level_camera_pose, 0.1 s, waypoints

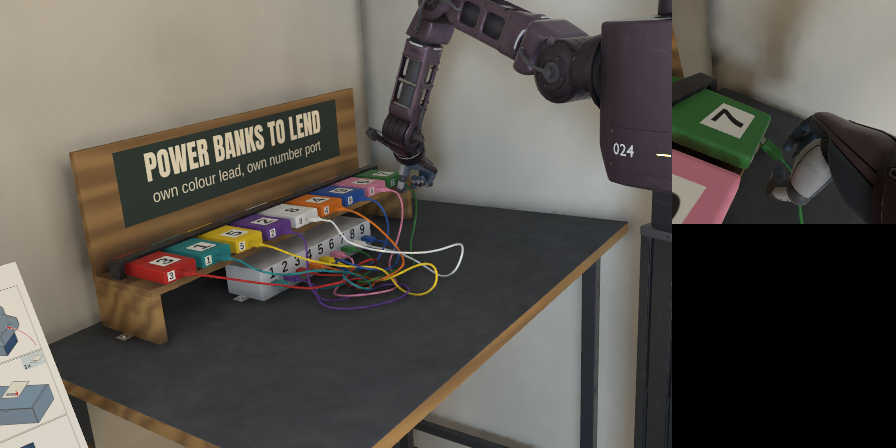R 127 399 1546, -24 93 26, 70 -1 71, 12, tips 15 22 91, 15 57 92, 5 36 62, -9 34 55, -18 32 50. Base. Camera 1322, -2 29 96, 100 9 0
R532600637476593526570499571012t500500500i500500500m500500500r500500500l500500500 B500500500

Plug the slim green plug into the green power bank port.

R532600637476593526570499571004t500505500i500494500m500500499r500500498l501500499
